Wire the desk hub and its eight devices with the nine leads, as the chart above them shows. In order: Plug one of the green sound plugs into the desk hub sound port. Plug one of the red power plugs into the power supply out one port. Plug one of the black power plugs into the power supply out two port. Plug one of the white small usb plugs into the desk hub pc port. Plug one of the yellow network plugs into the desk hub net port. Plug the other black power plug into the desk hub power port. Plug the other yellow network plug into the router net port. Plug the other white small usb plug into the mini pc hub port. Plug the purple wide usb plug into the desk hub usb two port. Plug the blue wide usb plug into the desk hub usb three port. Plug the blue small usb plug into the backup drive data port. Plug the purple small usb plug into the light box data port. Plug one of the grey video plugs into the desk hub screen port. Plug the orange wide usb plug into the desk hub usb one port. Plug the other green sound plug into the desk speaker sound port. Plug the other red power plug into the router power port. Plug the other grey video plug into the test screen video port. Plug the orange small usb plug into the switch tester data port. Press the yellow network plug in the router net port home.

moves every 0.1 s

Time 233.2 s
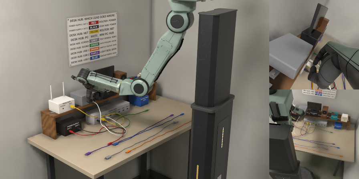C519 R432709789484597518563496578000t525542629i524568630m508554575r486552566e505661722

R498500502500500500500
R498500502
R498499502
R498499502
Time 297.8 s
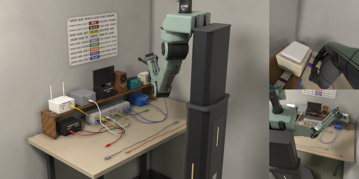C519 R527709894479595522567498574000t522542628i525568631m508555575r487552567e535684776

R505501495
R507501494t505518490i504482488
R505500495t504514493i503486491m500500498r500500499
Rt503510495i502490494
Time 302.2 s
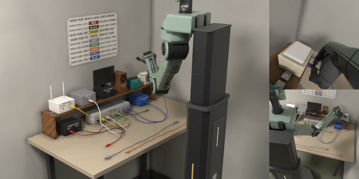C519 R526708895484597517566498575000t521542629i524568631m508555575r487552567e533680779

R490500506
hold
hold
hold
hold
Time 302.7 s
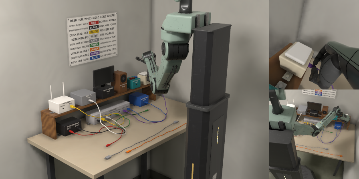C519 R526709896484597517566498575000t520542629i524568631m508555575r487552567e533680780

R496500500t503513493i503487493
R498500498t500501499i500499499
Rt499499500i499500500
R498499498i498501500
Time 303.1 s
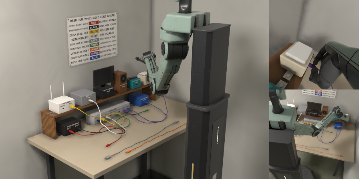C519 R525709896483597518566498575001t520542628i525569631m508555575r487552567e533681779

R504493495t500498500
R510487492t500498500i500501499
R513484491t501495500i500505499m500499502r500499502
R512486492t501497500m500498507r500497507
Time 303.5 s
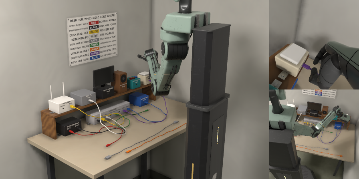C519 R529703892483597518566497575006t520538629i524573631m508554577r487552568e534682778

R507492496t502499500i500503500m500498509r500497508
R502498499m500499509r500498508
R499500500m500500507r500499506
hold
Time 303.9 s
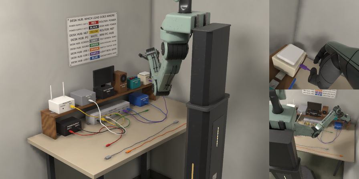C519 R531702892484597517566498575006t522538629i524574631m508552588r487548578e535682778

R501499498t500498500i499502500
R509496490499498499500t500496500i499505500m500500501r500500501
R516494481499496498500t500496500
R518500475498491496500
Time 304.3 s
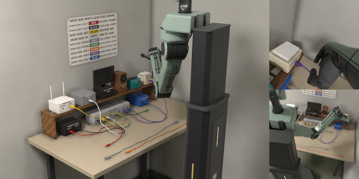C519 R535700886485598516562497578012t522535628i523579631m508552589r487548579e537685776

R517507473496487495500
R513512474495485494500
R510514477496484493500
R509515478496484492500
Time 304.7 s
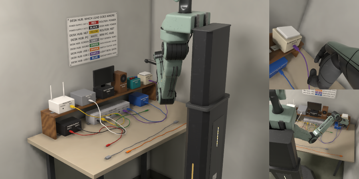C519 R541706875493599507542496591012t522534628i523579631m508552589r487548580e542692767

R509515478497485492500
R510515477498485493500
R509515477498485493500
R509515478498485492500
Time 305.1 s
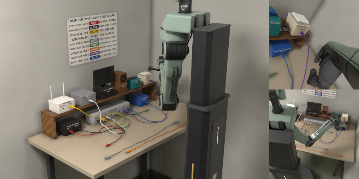C519 R546712864504600504519495598012t522534628i523579631m508552589r487548580e544697758

R509515478498484492500
R509515477499484493500
R509515477500485493500
R509515477500485492500
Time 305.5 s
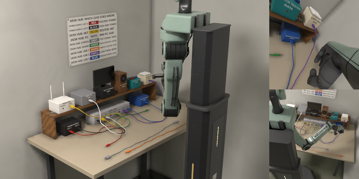C519 R550719854515599506494495600012t522534628i523579631m508552589r487548580e547703747

R509514477501485492500
R509515477501485492500
R509515477502485493500
R509515477503485493500
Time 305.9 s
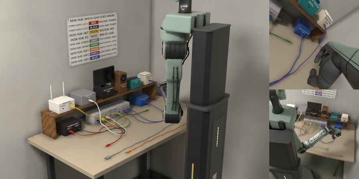C519 R555725844524596513470494595012t522534628i523579631m508552589r487548580e548707734

R509516477503484493500
R509516477503484493500
R509515477503485493500
R509515477503485493500
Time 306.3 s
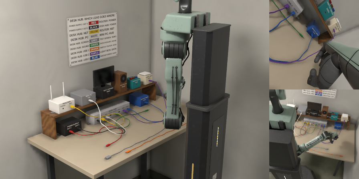C519 R559732835530592525448494585012t522534628i523579631m508552589r487548580e548709720

R509516476504485494500
R509516476505485494500
R509516476505485494500
R509515477506485494500
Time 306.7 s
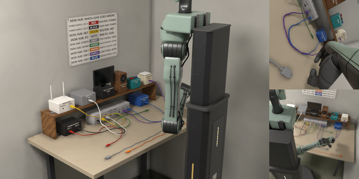C519 R563739825530587540429493570012t522534628i523579631m508552589r487548580e545710706

R509515478506485495500
R508513481505487496500
R506510485504491497500
R503505493502495498500
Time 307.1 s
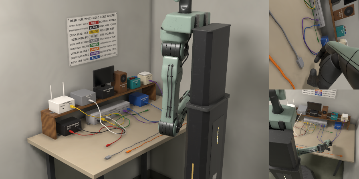C519 R566743818527581551417492556012t522534628i523579631m508552589r487548580e541709699

hold
hold
R500500500
R499501498499501500500
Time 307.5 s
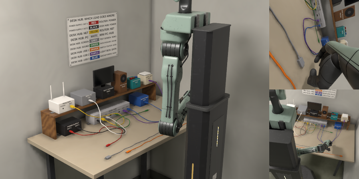C519 R566743818527581551417493555012t522534628i523579631m508552589r487548580e541709699

R496506490499505500500
R492511484500509500500
R490515482500509500500
R492516485500508500500
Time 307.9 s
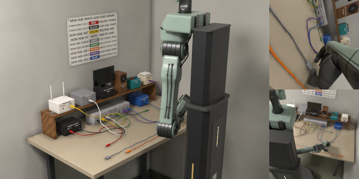C519 R563749811533582547424493565012t522534628i523579631m508552589r487548580e538708690

R496516492
R499514497
R500508499500500500500
hold
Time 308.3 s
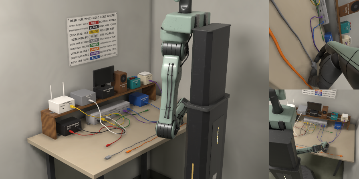C519 R563752810534582546426493567012t521535627i523580630m508552589r487548580e537707686

Ri500499500
Rt502498502
Rt501500502i500498500
Rt502503501i501495500
hold
Rt502503501i501495500
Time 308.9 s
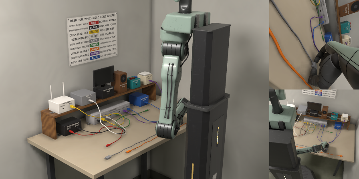C519 R563752810534582546426493567008t521537628i524577630m508552589r487548580e537707686

Ri500495500
Rt501502501
R500505500i500495500
Rt502505498i501493497m500500499r500500499
Rt503514493i503485492m500500496r500500496
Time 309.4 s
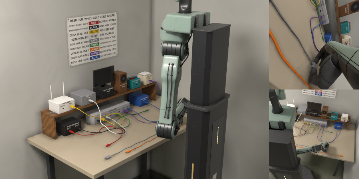C519 R563752810534582547426493567005t521538628i524574630m508552589r487548579e537707686

Rt504521489i505479487
R500503499t504520490i504480489m500500496r500500496
R500497499t504521489i505478488m500500496r500500497
R500491500m500500496r500500497
